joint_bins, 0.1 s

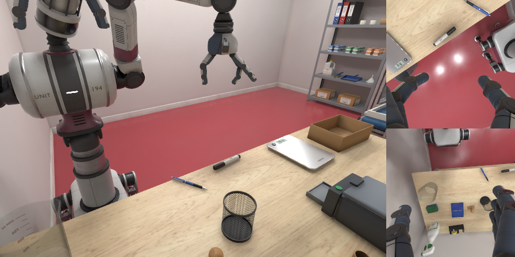R joints 157 -9 48 41 -16 -113 -49, 460 16 503, 0 0 -100, 0 100 0, 126, tips 0 -75 145, 23 74 147, 0 74 147, -23 74 147. L joints 158 -10 -47 91 23 -77 5, 455 438 325, -3 4 -100, -61 -79 -2, 80, tips 0 55 145, 23 -102 129, 0 -43 145, -23 -102 129. Torso joints 217. Camera 1011 -12 495, -76 47 -45, 52 85 -1

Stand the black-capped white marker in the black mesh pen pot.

128 128 128 128 128 128 128 255 128 128 128 128 128 128 128 128 128 128 128 128 125 127 135 134 127 141 118 125 128 126 127 128 128 128 128 131 125 128 128 128 128
